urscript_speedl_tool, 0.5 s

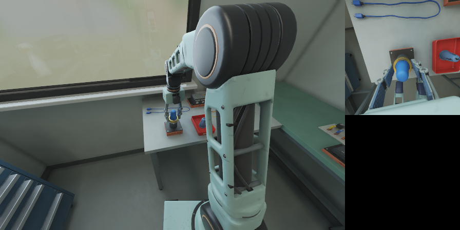R 5 462 487, 0 100 0, 94 0 35, 58. Camera 1438, 0 68 74, 100 0 0

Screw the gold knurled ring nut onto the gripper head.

speedl(in_tool([-0.002, -0.001, 0.002, 0.00, 0.00, -0.01]), a=5)
rq_move(125)
